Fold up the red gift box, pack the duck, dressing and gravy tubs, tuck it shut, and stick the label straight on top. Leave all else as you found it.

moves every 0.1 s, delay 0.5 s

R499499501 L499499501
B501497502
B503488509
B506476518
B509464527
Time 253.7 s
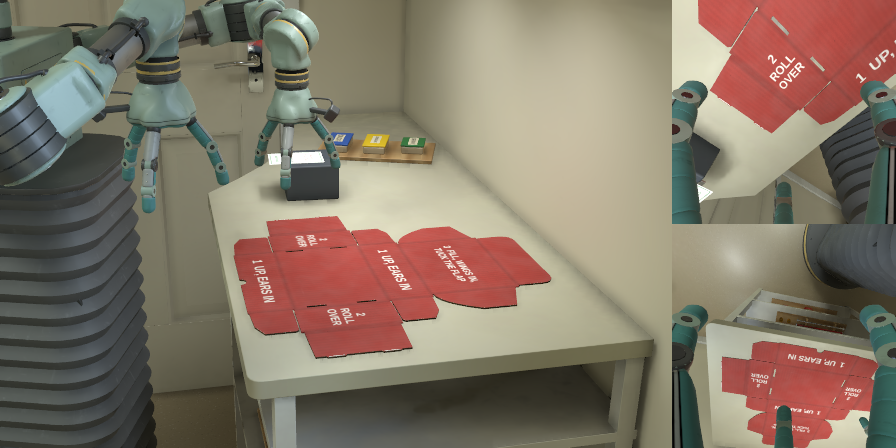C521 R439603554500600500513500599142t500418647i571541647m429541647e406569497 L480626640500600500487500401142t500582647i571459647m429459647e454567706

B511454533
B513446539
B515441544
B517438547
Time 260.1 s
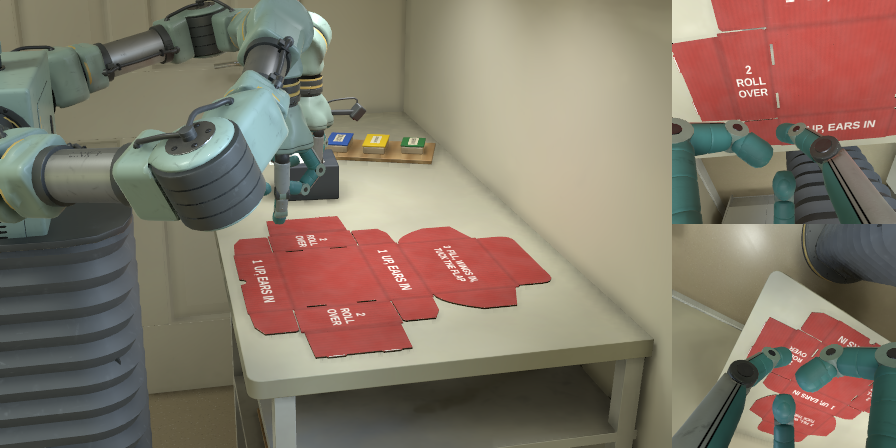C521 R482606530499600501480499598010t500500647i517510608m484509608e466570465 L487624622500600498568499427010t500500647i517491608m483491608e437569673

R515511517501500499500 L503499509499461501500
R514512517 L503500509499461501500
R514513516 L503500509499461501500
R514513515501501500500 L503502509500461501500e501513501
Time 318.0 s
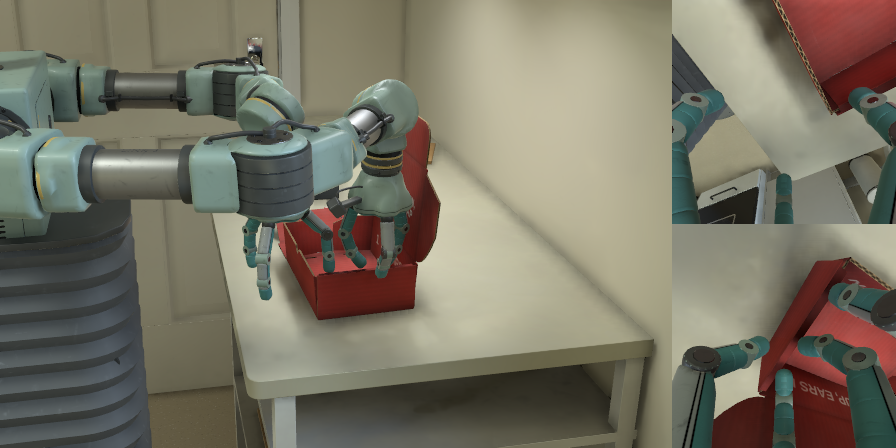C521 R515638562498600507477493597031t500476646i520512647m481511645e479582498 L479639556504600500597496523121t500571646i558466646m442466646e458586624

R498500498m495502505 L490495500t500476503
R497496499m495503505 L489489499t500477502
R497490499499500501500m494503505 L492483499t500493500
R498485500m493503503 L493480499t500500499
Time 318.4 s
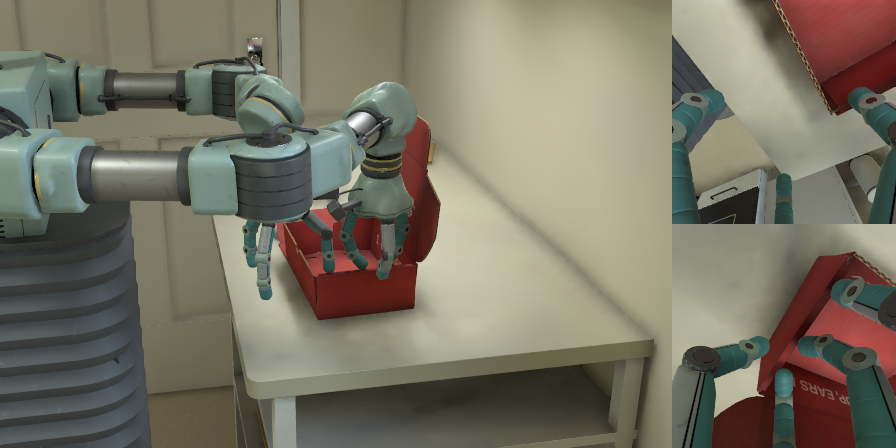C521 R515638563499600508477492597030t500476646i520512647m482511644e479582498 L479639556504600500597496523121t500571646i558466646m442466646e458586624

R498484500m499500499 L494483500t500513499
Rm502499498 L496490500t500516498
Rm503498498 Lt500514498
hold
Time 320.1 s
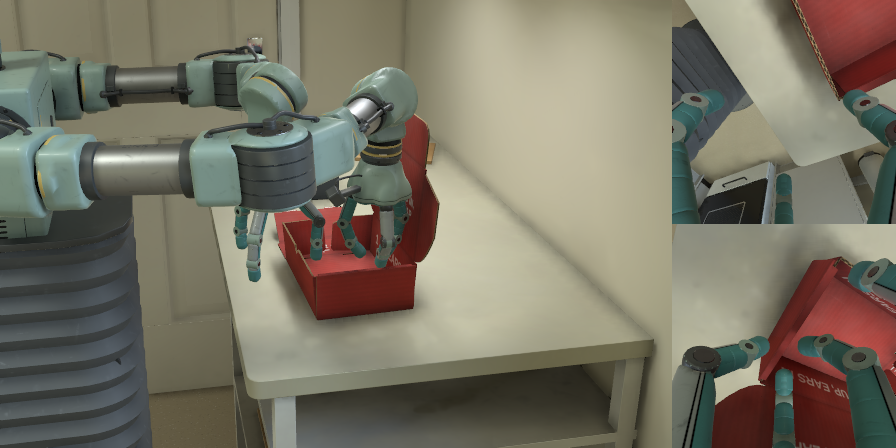C521 R514633562498600507477493597032t500476646i520512647m479512647e479579498 L475632556496600499597504523118t500567646i558466646m442466646e458582623

R493489500t500479500i519511500m482511500 L485483519499497500500t500490500i489506500m511506500
R492487501 L481486540499492500500t500496500i489506500m511506500e494501543
R491490509499500500500 L482490562499482501500i489506500m511506500e489509562
R490496520498499499500 L485493573499473501500t500497500i491505500m505503500e483513570
R488501532497499499500 L488493577498467502500t500494500i496503500m504503500e477514573
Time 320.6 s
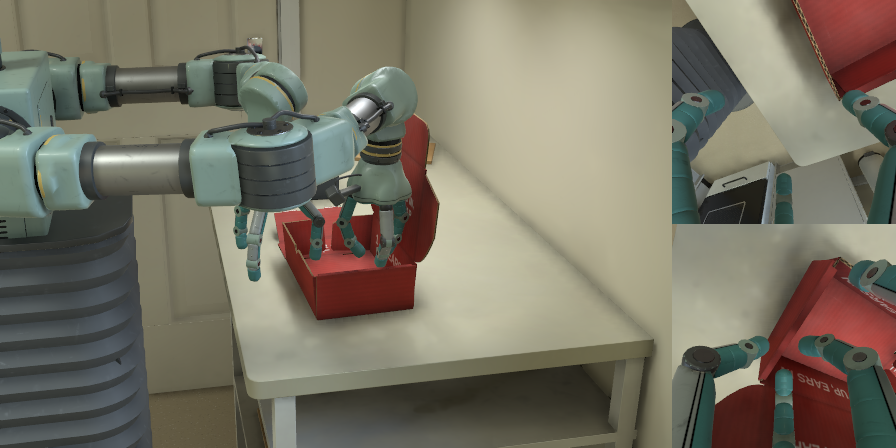C521 R514633562498600507477493597047t500468647i527515647m473515647e479578497 L474630556496600499597504523102t500557647i552470646m448470646e458580624

R486504538496499498500 L489494578498465502500t500492500i497502500m503502500
R484506542496499499500 L492495577498464502500t500497500i495503500m506503500
R485510540497499498500 L495498577498464501500t500489498i483510496m517510496
R488520532498499499500e500516533 L501502576498464501500t500498500i498501500m502501500
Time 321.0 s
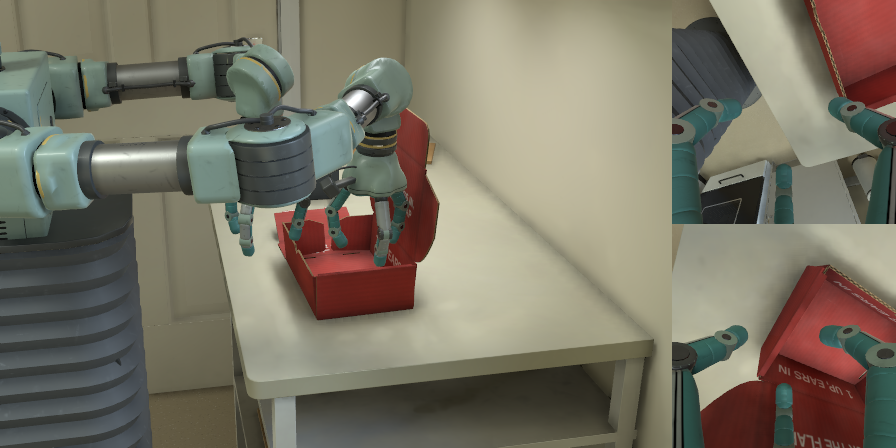C521 R511629563498600506477493597077t500454647i540523647m460523647e479576499 L469627570496600498593505536083t500553647i541476646m459476646e455582642

R492531521e500525522 L507506575499464502500t500498501i504498501m496498501
R495540511499500500500e501531514 L511509574499465502500t500502501m492495502
R497543505 L512509574499465502500
R498538503 L512509574498464501500
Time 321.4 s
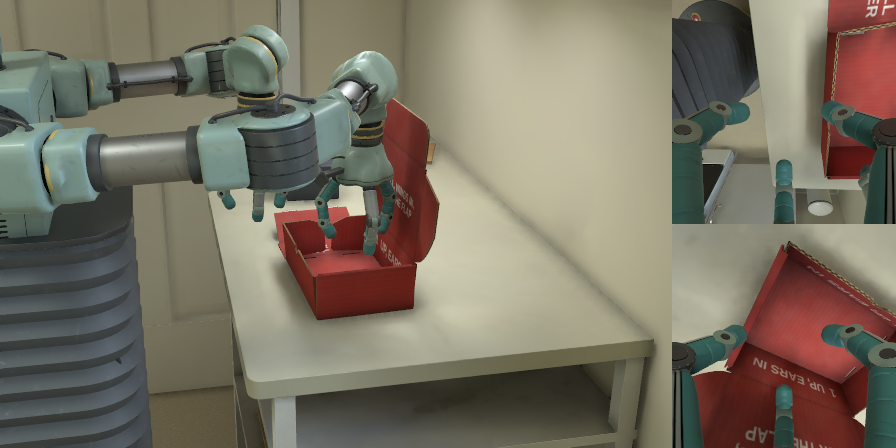C521 R507631576499600502476498597078t500453646i541524647m460523647e480576512 L466625597496600493570508571071t500546647i536479646m464479646e443586667

R498532502 L512509575498464501500
R498524501 L513512574498465501500
R499520499 L516517570498469501500
R499517498 L523532555498478500500
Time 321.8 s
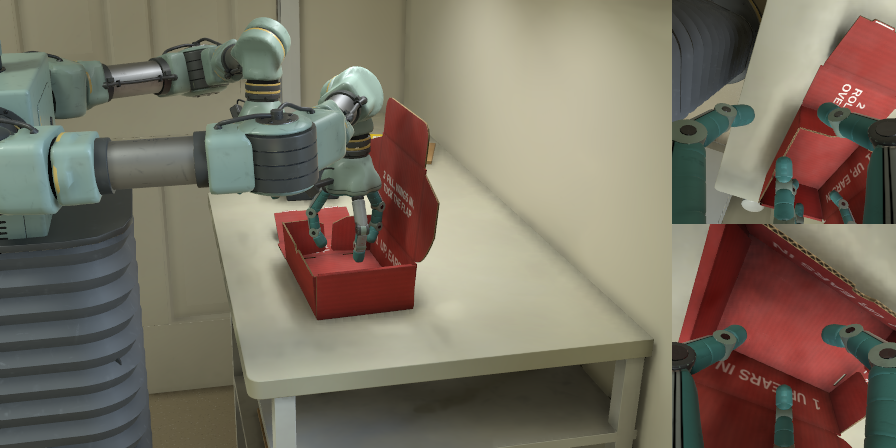C521 R505643584500600500475500597078t500453646i541524647m460523647e480585518 L469628624498599489533511594068t500543647i536479647m464479647e428591685

R499516498 L529546538497488499500
R499514498500500500500 L525553519497496499500
Rm499501500 L518549507
L510533500
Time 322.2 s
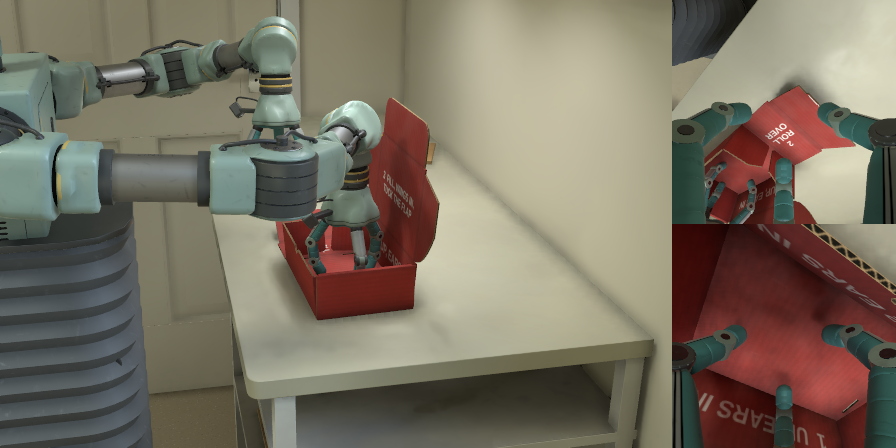C521 R504654585500600500475500597078t500453646i541524647m460523647e480592519 L474632651502599486490514598069t500543647i536479647m463479647e414593695

L505515498500500499500
Rm498502501
hold
Ri499502502 L500499498
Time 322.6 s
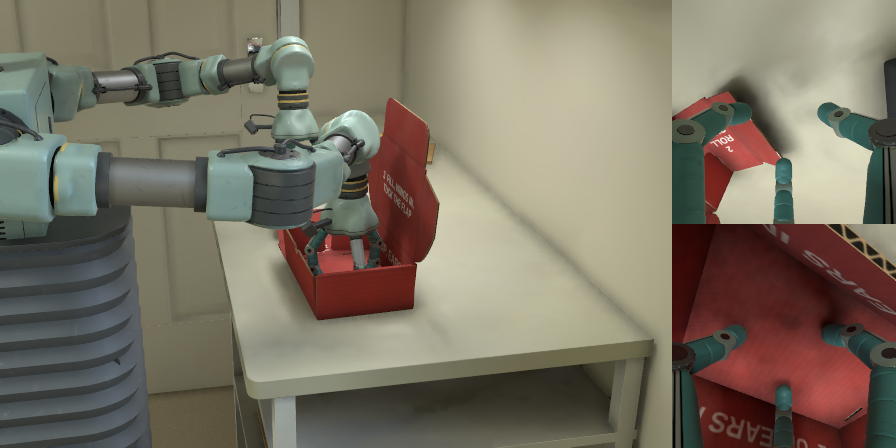C521 R504656585500600501475499597077t500453646i541523646m460523646e479593519 L483649664504598482475519595069t500543647i536479647m463479647e414602694

Rt500499501m498502502 L501499497
Rm497502502 L503499490499500500500
Ri499502502m497503502 L505498482497500500500
L507496476491501498500
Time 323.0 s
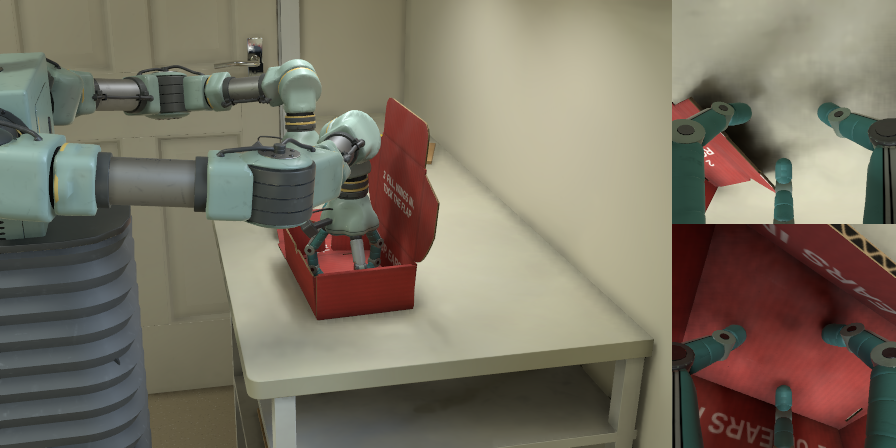C521 R504656585500600501475500597078t500453646i541523646m460523646e479593519 L484653664505598482475519595069t500543647i536479647m463479647e414605693

L507493475485501496500
Ri499503502 L507496473485501496500i500496500
Rm496504502 L507501471489500497500i501495500m499494500
Rm496505502 L507504470491500498500i501494500
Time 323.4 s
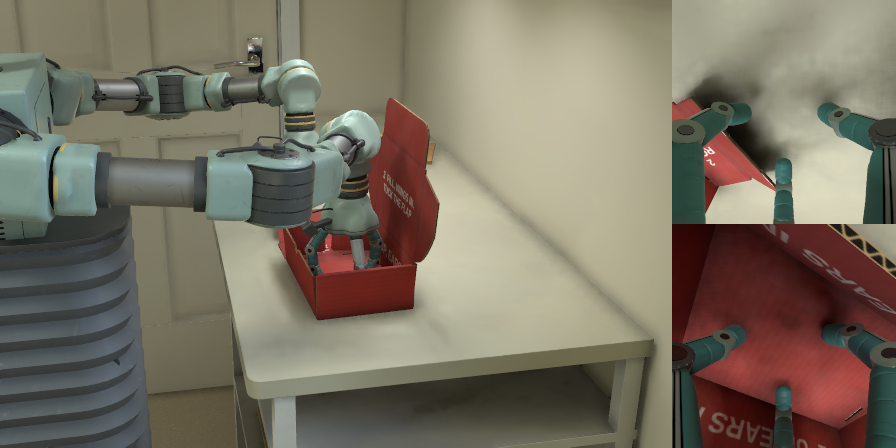C521 R504656585500600501475499597077t500453647i541523646m460523646e479593519 L485653661505598481475520595069t500543647i536479647m463479647e415605692

Rt500500501i499504502 L507498474490500497500i500498500m499496500
L506492478483500496500
Rm495504501 L505488478476500494500e494524493
L506486477469500492500
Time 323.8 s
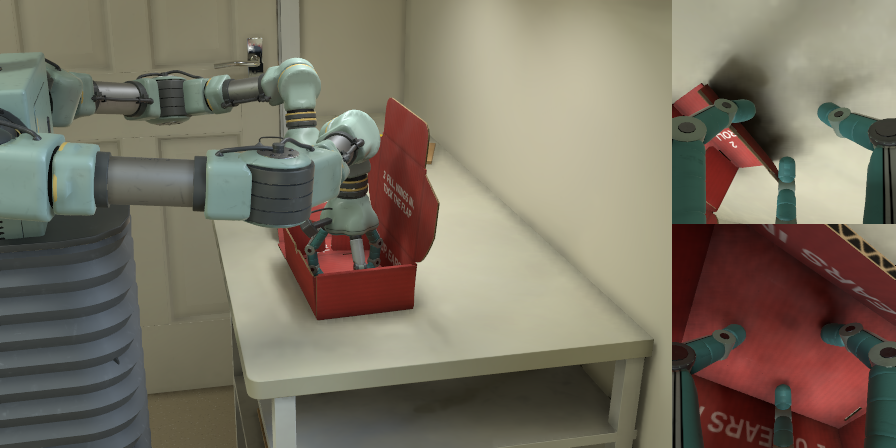C521 R504656586500600501475499597077t500453647i541522646m460522647e479593519 L487651653509593465477536590069t500543647i537480647m463480646e415609691

Rt500498500 L507485472465500491500
Ri499504501 L509487466466500491500
L510488462472500492500m500497501
Rm494505501 L511486460
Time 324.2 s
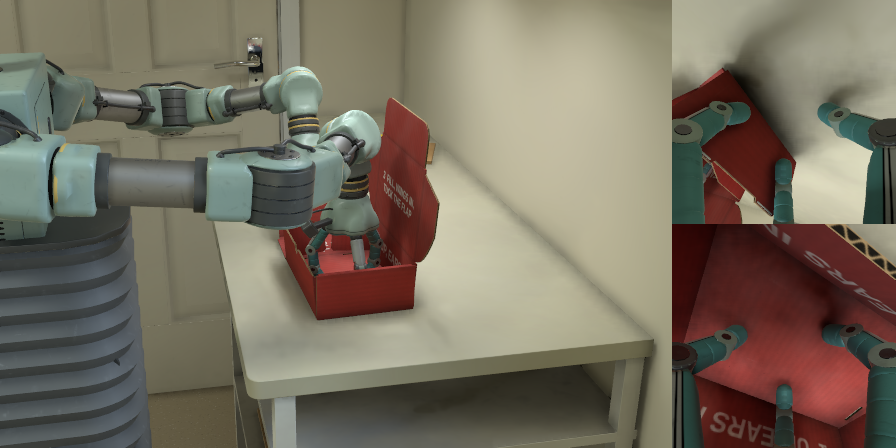C521 R504656585500600501475499597077t500454647i541523647m460523647e480593519 L489650645512587452478549584070t500543647i537479646m463478646e415615689

L511484461496500499500m500500501
Rt500498500m494506500 L511483462510500503500m500502500
L510486463520500505500
L508493469529500507500m500502499
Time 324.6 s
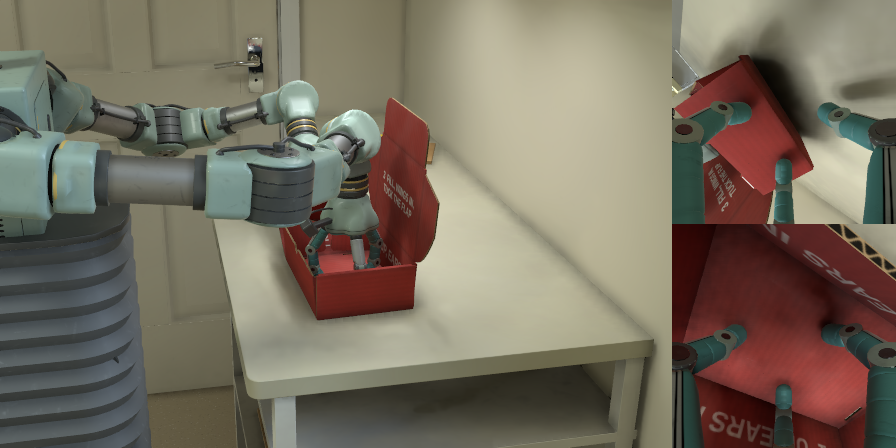C521 R504656585500600501475499597077t500453647i541523647m460523647e479593519 L492643633520557420486582555071t500543647i537479646m463477646e412627685

Ri499504501m494505501 L506501476533500508500m500502499
L504507484531500508500
L503511490526500507500m500501500
Rm497503501 L502514495518500505500
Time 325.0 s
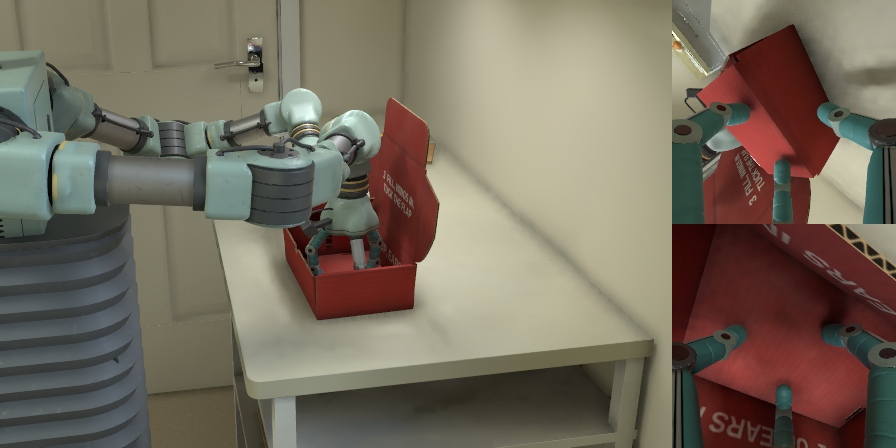C521 R504656585500600501475499597078t500453646i541523646m459524646e479593519 L495638620519561423485580559071t500543647i537478646m463478647e419625680

Rt500497500m497502501 L501516499512500503500i500501500
L500516502508500502500
Rt500497501i499504502 L499514504506500502500m500501501
Rm498501502 L499509504
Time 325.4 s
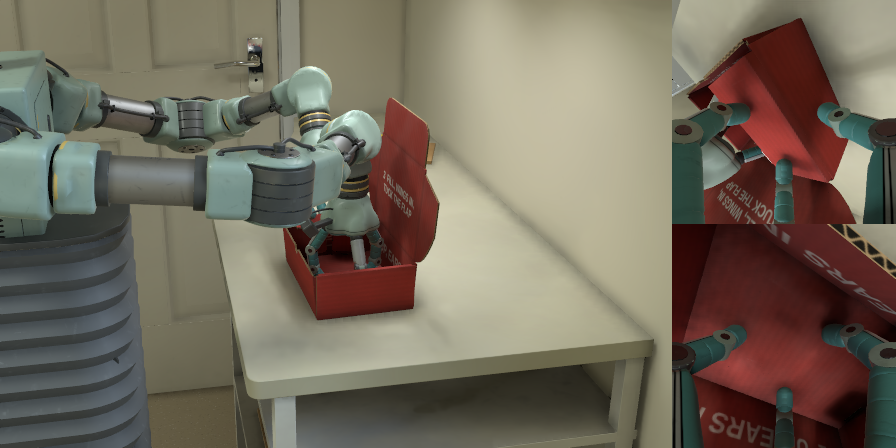C521 R504656585500600501475499597080t500453646i541523646m457525646e479593519 L497640614513585450479552583070t500543647i537478646m463479646e431612676

Rt500497501
Ri499505502m499501502
Rm499501501 Li500503500
Rm499500501
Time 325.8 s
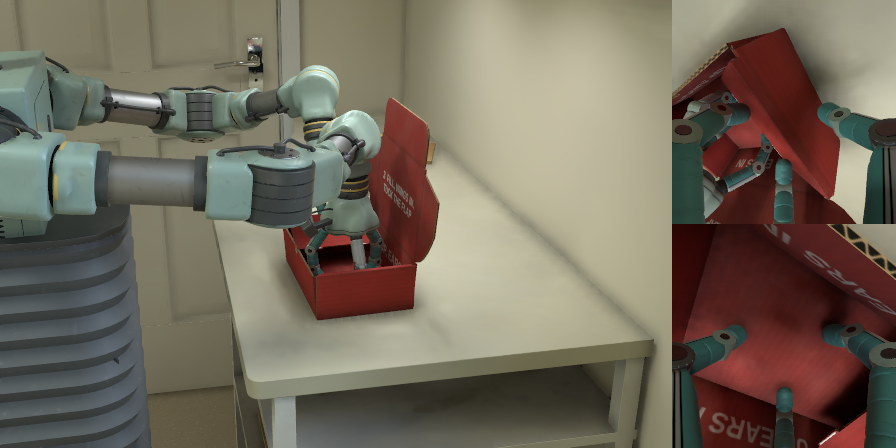C521 R504656585500600501475499597080t500453646i541523646m457525646e479593519 L497645615511591460478541588070t500543647i537478646m463478646e434610674

Ri499505501 L500502500501500501500t500496500i497504500m504504500
Rm500500501 L502505500505500501500t500488500i490507500m510507500
L504507500510500501500t500488500
Rm501499500 L506509501514499501500t500488500i490507500m511507500
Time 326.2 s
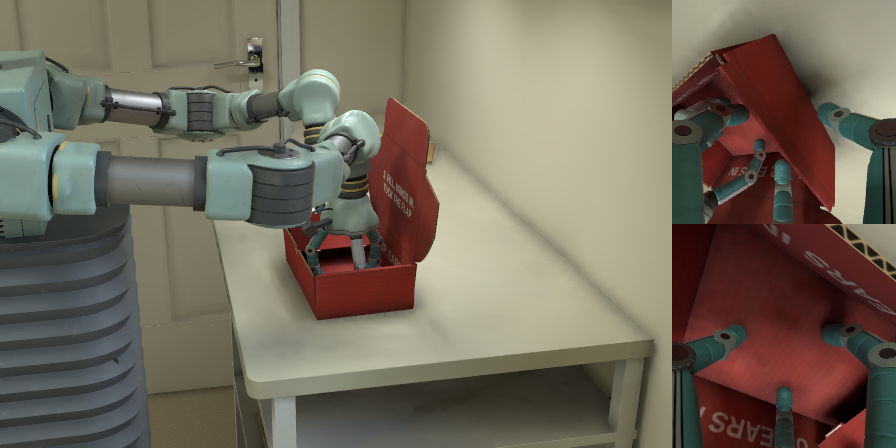C521 R504656585500600501475499597080t500453647i541523647m458525647e479593519 L497646615510592462478539589071t500543647i537477646m463477647e434610674

Rt500497500 L506510501516499501500t500488500i490508500m511508500
L506511502516499501500t500488500i490508500m511508500
L506510502516500501500t500488499i489508499m511508499
Rm502498501 L506510503514499501500t500500499i488509499
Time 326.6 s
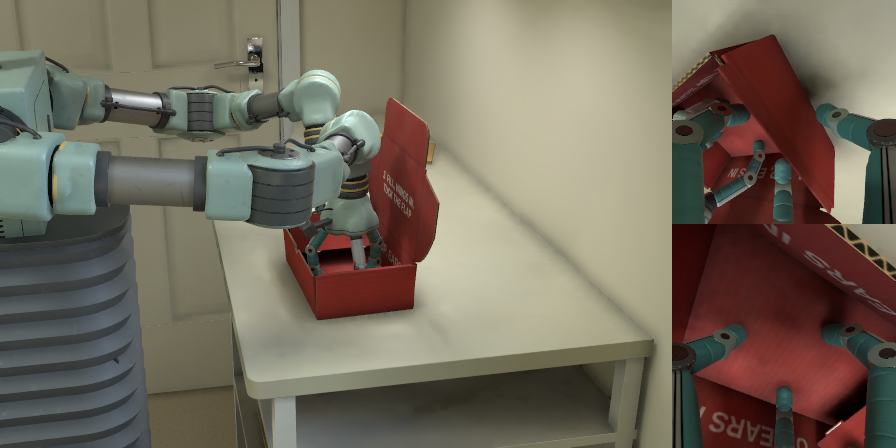C521 R504656585500600501475499597080t500453647i541523647m458525647e479593519 L497648615509594467477535591056t500534647i532480647m468480647e435609673

Rt500496501i499506501 L506510503513499501500t500494497i492507496m507507496
Rm503498501 L506509503511499500500t500484492i482514489m516514489
Rm503497501 L505507504510499500500t500474486i474519479m524519481
L504504504t500475485i475519480m523519481
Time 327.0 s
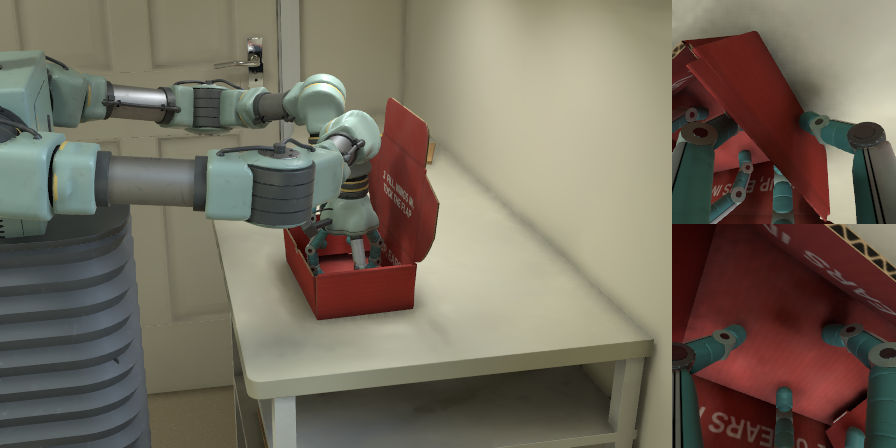C521 R504656585500600501475499597080t500453646i541523646m457525646e479593519 L499651616509598482476519595036t500523647i524484648m478485648e440605668

Rm504497501 L503501503503500500500t500477487i480515484m521516483
Li484514488m517515486
L502499502t500480489
Rt500499500i499501501m503498500 L501500502m517515486
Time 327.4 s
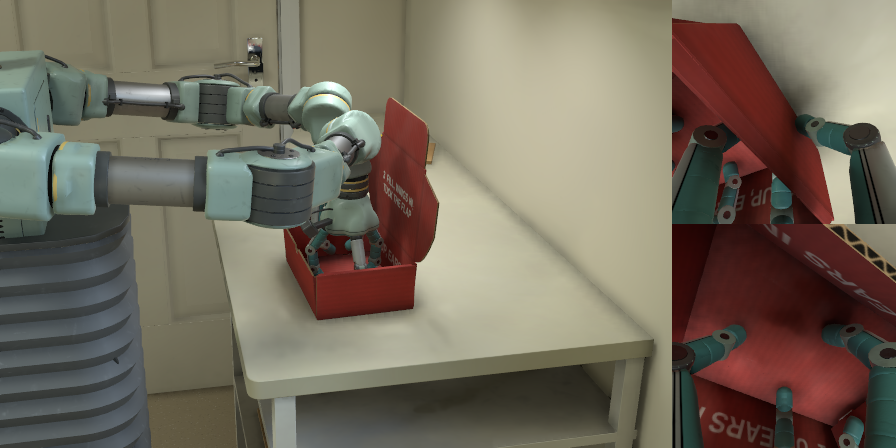C521 R504656585500600501475499597080t500453646i541523646m457525647e479593519 L501653617508600498475504597017t500517645i513490644m489490643e444602664

Rt500504500i494495500m507497499
Rt500508499i490492499m511495498 L501500502
Lt500482490i485514488
Ri492492500m507496500
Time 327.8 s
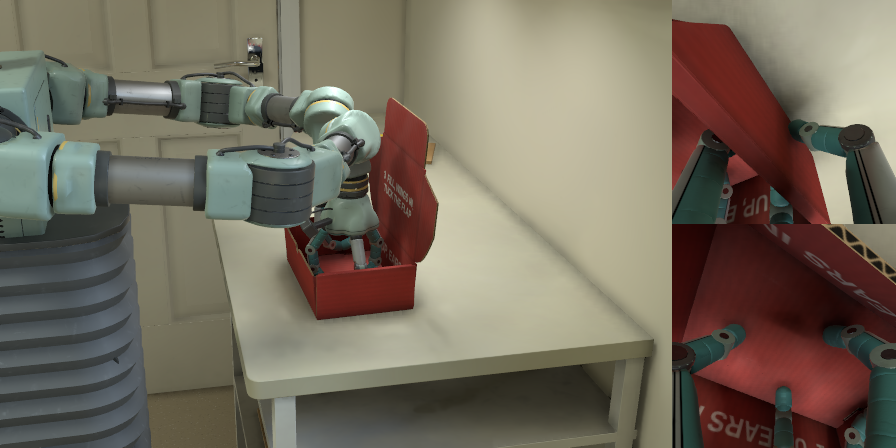C521 R504656586500600501475499597081t500452647i541526646m457524647e479593519 L501654618508600502475500597005t500512643i506492640m494492641e444601663

Rt500504500i495494500m501499500 Lt500483490i486513488m515515486
Rt500503500i499496501m499500501 Lt500484490i487513489m515514487
Rt500502500i501498501m498501501 Lt500485491i488512490m514514488
Rt500501500i501499501m497501501 Li489512491m513513489
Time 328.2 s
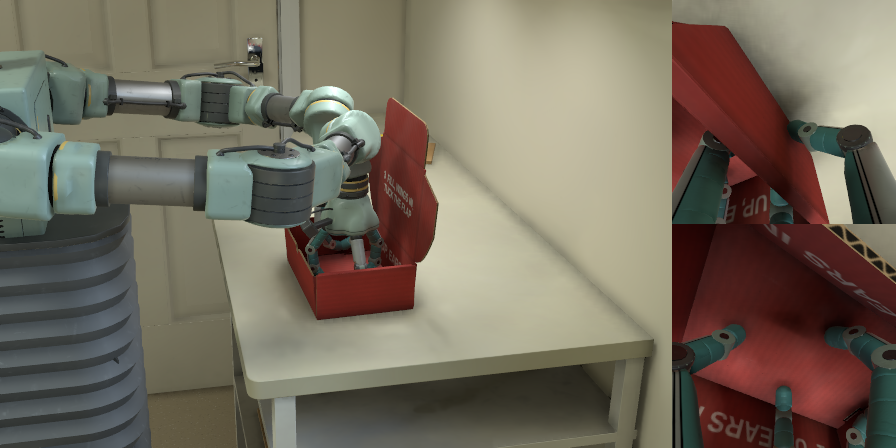C521 R504656585500600501475499597076t500453646i540527646m463522646e479593520 L501654619508600502475500597005t500512643i506492641m495492641e444601664

R499511498i502499501m496502501 Lt500486492
R498505498t500500501
R498497499i503500502 Li490512491m512513489
R498486499
R498476500m496502501 L500500501
R498476500t500499500i502500500m497501501 Li490511492m512513490
hold
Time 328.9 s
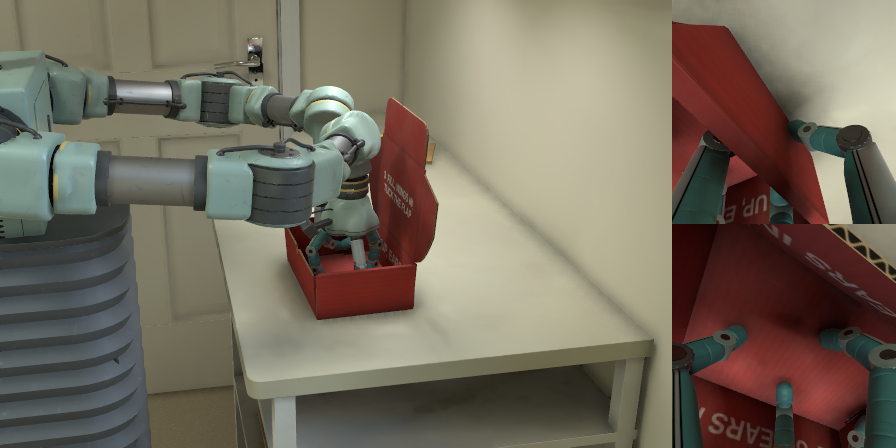C521 R505656585500600500475500597071t500454646i537523645m465521645e479593520 L501654619508600502475500597005t500512643i506492641m495492641e444601664

R498495499
hold
hold
hold
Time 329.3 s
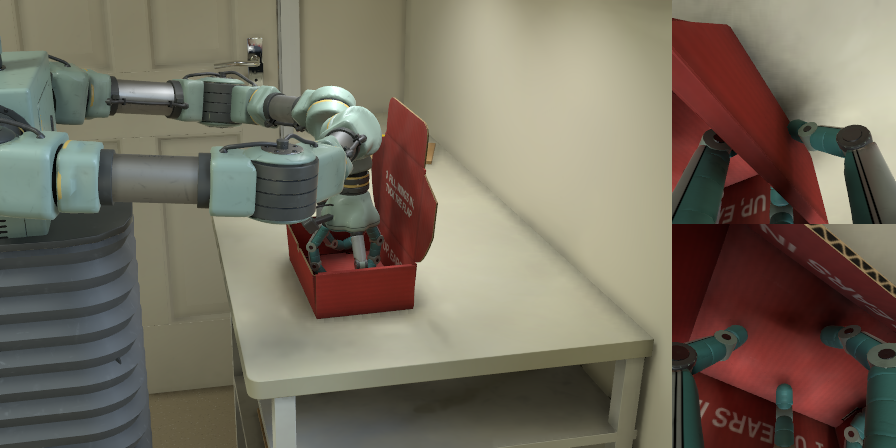C521 R505650585500600500475500597076t500454647i540523647m461523646e480589519 L502654619508600502475500597005t500512643i506493641m494492641e444600664

hold
R500499498
hold
R500499498
